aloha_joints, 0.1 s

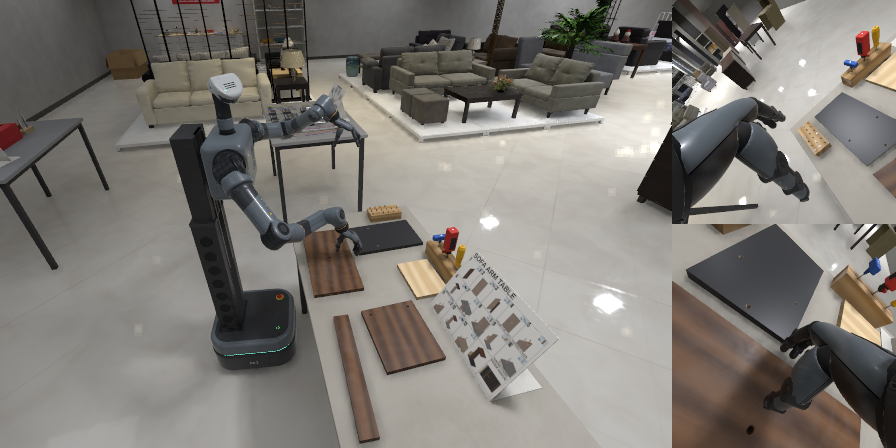R joints 32 41 -64 96 27 -63 60, 531 -114 770, -24 -3 -97, 96 10 -24, 72, tips 17 3 124, 28 91 125, 6 91 125, -17 92 121. L joints 44 61 -22 124 55 -97 52, 568 212 1176, 0 0 -100, -100 0 0, 96, tips 17 13 122, 29 -106 123, 6 -107 125, -18 -107 121. Torso joints 711. Base. Camera 373 -1420 1799, 7 83 -56, 100 -9 -1
[0.770, 1.061, -0.386, 2.164, 0.960, -1.686, 0.907, 1.00, 0.017, 0.013, 0.122, 0.029, -0.106, 0.123, 0.006, -0.107, 0.125, -0.018, -0.107, 0.121, 0.559, 0.708, -1.121, 1.674, 0.470, -1.099, 1.042, 0.75, 0.017, 0.003, 0.124, 0.028, 0.091, 0.125, 0.006, 0.091, 0.125, -0.017, 0.092, 0.121, 0.711, 0.000, 0.000, 0.000]

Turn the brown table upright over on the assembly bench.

[0.770, 1.061, -0.386, 2.165, 0.959, -1.686, 0.907, 1.00, 0.017, 0.013, 0.122, 0.029, -0.106, 0.123, 0.006, -0.107, 0.125, -0.018, -0.107, 0.121, 0.558, 0.687, -1.151, 1.631, 0.448, -1.065, 1.065, 0.75, 0.017, 0.002, 0.124, 0.028, 0.091, 0.125, 0.006, 0.091, 0.125, -0.017, 0.091, 0.121, 0.711, 0.000, 0.000, 0.000]
